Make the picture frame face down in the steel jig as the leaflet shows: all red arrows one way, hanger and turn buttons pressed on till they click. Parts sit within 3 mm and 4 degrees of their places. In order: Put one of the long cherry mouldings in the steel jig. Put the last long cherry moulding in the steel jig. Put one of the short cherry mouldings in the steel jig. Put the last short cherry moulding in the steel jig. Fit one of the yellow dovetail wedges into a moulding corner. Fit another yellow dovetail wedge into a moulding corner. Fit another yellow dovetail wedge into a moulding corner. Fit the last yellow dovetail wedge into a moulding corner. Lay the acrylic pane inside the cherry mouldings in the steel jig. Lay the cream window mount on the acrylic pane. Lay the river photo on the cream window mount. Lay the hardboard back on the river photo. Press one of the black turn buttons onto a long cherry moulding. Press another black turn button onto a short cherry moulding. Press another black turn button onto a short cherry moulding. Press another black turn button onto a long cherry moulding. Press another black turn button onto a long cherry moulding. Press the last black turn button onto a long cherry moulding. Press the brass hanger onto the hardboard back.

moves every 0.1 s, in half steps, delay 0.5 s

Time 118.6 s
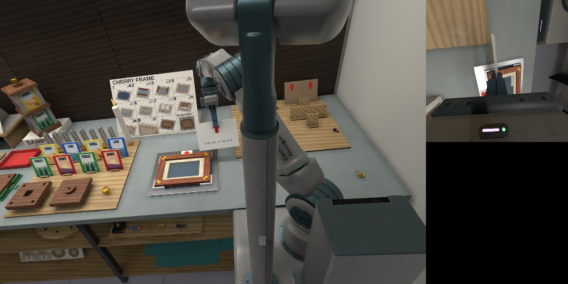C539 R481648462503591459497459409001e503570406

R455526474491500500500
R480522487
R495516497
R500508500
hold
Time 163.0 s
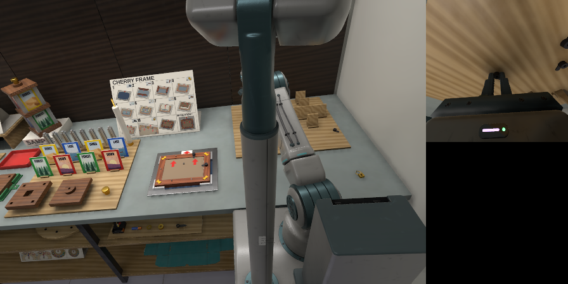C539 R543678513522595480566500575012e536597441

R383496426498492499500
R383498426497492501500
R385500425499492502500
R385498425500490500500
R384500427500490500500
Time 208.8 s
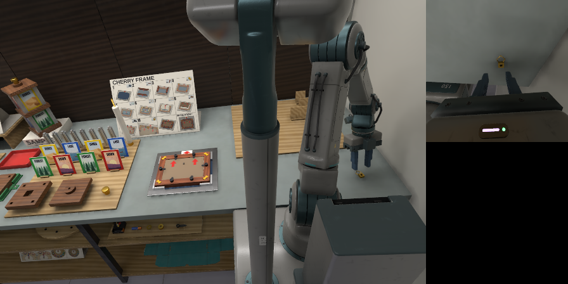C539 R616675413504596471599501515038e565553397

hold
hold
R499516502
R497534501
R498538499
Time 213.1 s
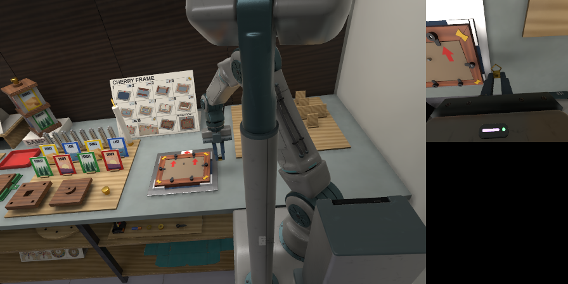C539 R481670442501595470600499501015e513561400

R467514508
R487512504
hold
R500504500
hold
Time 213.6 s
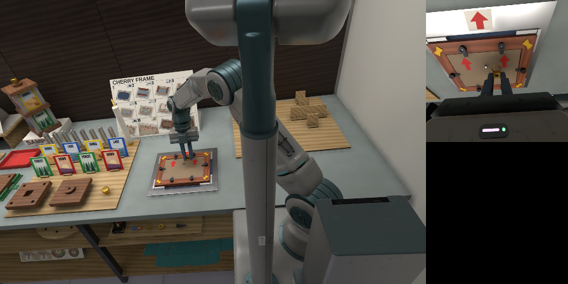C539 R452672448500595470600499498015e500574407

hold
hold
hold
hold
R502504501
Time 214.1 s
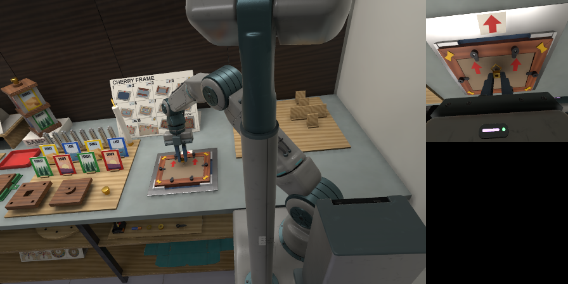C539 R449674448500595470600500498015e498575408

R502508501
R501508498
R501506498
R500508500
R500508500
R500506500
hold
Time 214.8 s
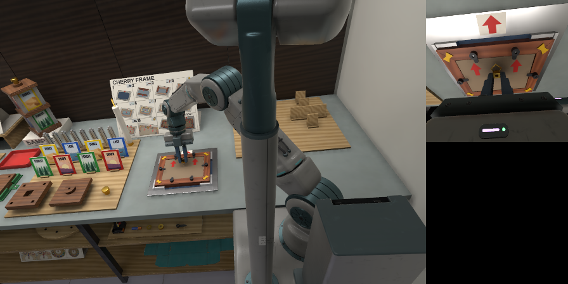C539 R449676448500595470600500498015e498576408

hold
hold
R500504500
R500508500
R500510500
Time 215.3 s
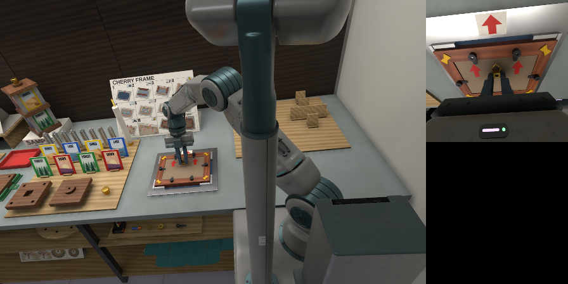C539 R449677448500595470600500498015e498576408

R500508500
R500508500
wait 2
R502502501
R502496501
R502494501
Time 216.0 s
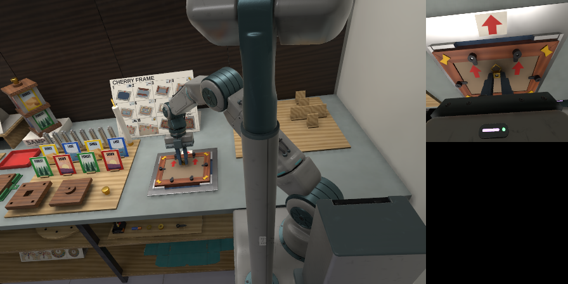C539 R449678448499595470600500498015e498577409

hold
hold
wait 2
R500500500
R500504500500502500519
hold
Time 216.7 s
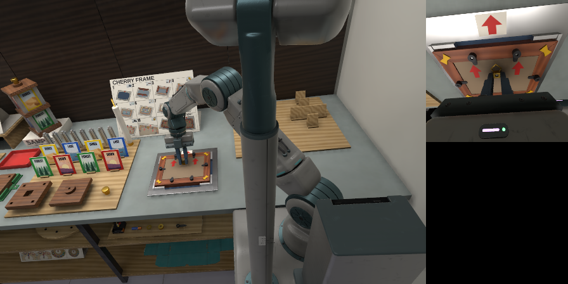C539 R449678448500596470600500498015e498576408

hold
hold
hold
hold
R500480500
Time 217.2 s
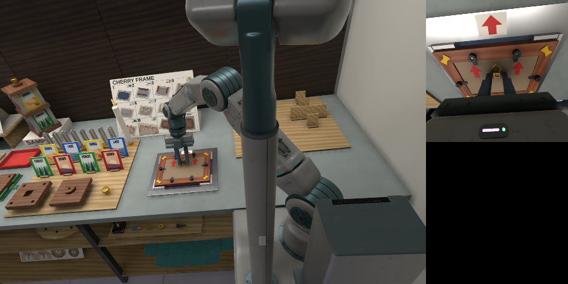C539 R449678449499596470600500497034e498577409

R499456502
R500426504e510476480
R498404508500500500540
R495390513500500500540
R497390519500500500540
R497412519500500500540
R496438512500500500534
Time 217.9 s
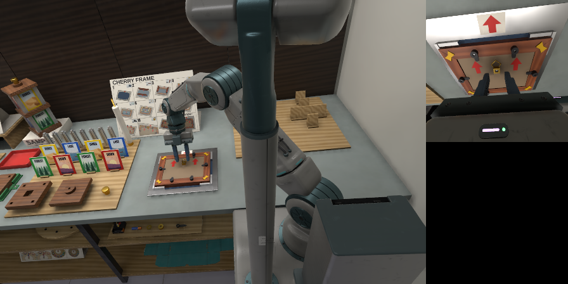C539 R449669449499596470600500497034e499573406

R496466507
R498482504
R501492503
R500496500
R500498500
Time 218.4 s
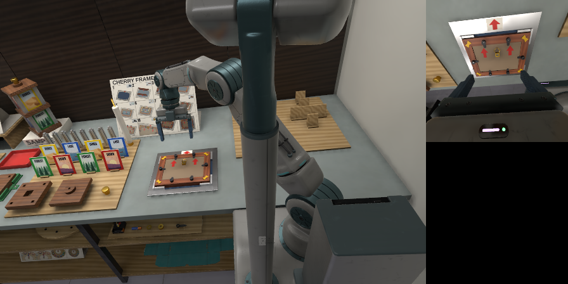C539 R448645453499596471600500497109e503569404

hold
hold
hold
hold
hold
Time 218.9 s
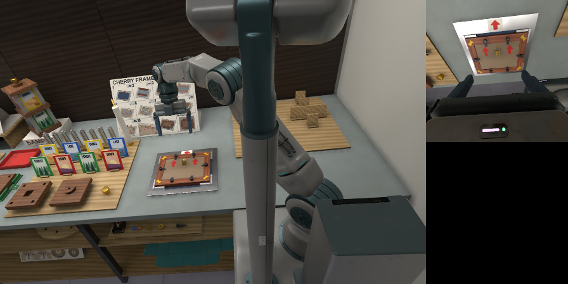C539 R448642453499596471600500497109e503569404

hold
hold
hold
hold
hold
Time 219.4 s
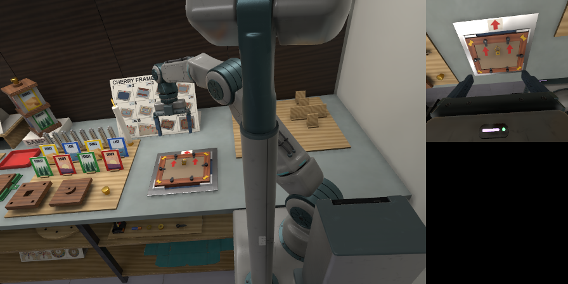C539 R448642453499596471600500497109e503569404

hold
hold
hold
hold
hold
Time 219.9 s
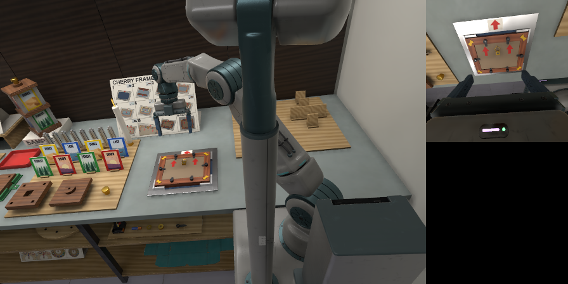C539 R448642453499596471600500497109e503569404

done
